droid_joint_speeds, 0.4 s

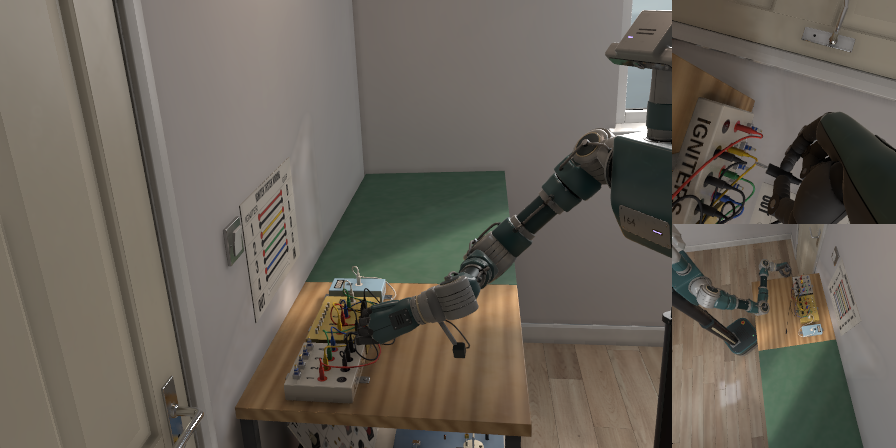R joints 40 22 -52 92 -23 -86 4, 646 -174 140, 28 -84 -47, 95 31 1, 0, tips 18 36 106, 19 55 108, 7 45 63, -10 43 56, -22 41 51. Torso joints 796. Base. Camera 1066 1003 851, -29 -89 -34, -94 33 -8

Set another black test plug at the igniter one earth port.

[0.12, -0.07, -0.15, -0.58, -0.27, 0.55, 0.11, 1.00, 0.001, 0.002, -0.003, 0.000, 0.000, 0.000, 0.000, 0.000, 0.000, 0.000, 0.000, 0.000, 0.000, 0.000, 0.000, 0.000, 0.000, 0.000, 0.000]
